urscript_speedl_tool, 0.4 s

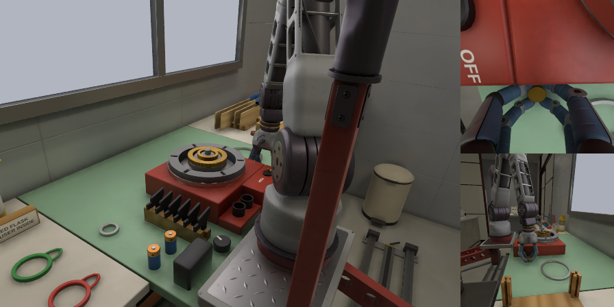R 141 467 857, 0 100 0, -86 0 51, 7, tips 19 -12 146, 18 11 146, -18 11 146, -18 -12 146. Base. Camera 486, 3 43 90, 100 -6 0

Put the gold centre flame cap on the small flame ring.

speedl(in_tool([0.000, 0.000, -0.107, 0.00, 0.00, 0.00]), a=5)
rq_move(255)
set_thumb([0.000, 0.003, -0.003])
set_index([0.000, -0.006, -0.003])
set_middle([0.000, -0.002, -0.002])
set_ring([0.000, 0.005, -0.001])
set_base([0.000, 0.000, 0.000])
